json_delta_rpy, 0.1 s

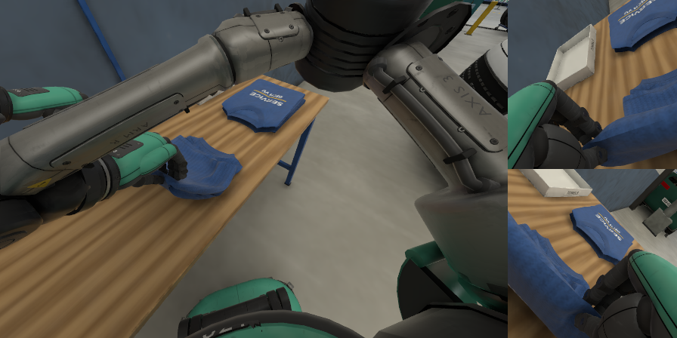R 384 85 178, 21 -11 -97, 85 -47 24, 1, tips 19 35 123, 21 53 126, 3 50 126, -13 47 122, -28 49 109. L 537 226 179, 19 -13 -97, -79 56 -23, 3, tips 14 -34 124, 22 -52 126, 3 -52 126, -13 -48 122, -28 -49 110. Base. Head -15 42. Camera 154 -22 447, 59 -19 -78, -26 -97 4

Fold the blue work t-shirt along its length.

{"right": {"position": {"x": 1.1, "y": -1.9, "z": 13.6}, "rotation": {"roll": -0.1, "pitch": -0.9, "yaw": -0.4}, "grip": 0.00, "thumb": {"thumb_x": 0.0, "thumb_y": 1.0, "thumb_z": 0.0}}, "left": {"position": {"x": 2.6, "y": -2.1, "z": 14.0}, "rotation": {"roll": -0.5, "pitch": -0.6, "yaw": 0.0}, "grip": 0.00}}
